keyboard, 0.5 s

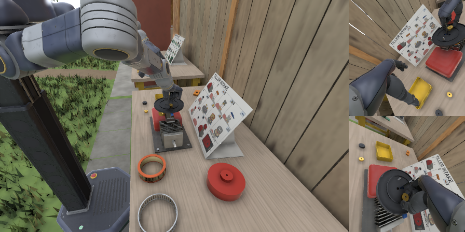R -16 385 675, 0 100 0, 45 0 89, 10, tips 15 30 124, 15 65 126, 7 45 64, -10 42 57, -22 41 52. L -125 284 994, 0 100 0, -98 0 22, 94, tips 15 7 124, 24 -102 125, 6 -101 125, -10 -40 66, -21 -39 59. Base. Camera 606, 1 56 83, 100 -1 0

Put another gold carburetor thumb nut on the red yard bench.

R> f1 e31 z8 thumb 0 -5 0 index 0 7 0 middle 0 -1 4 ring 0 0 4 little 0 -1 3 L> s1 x1
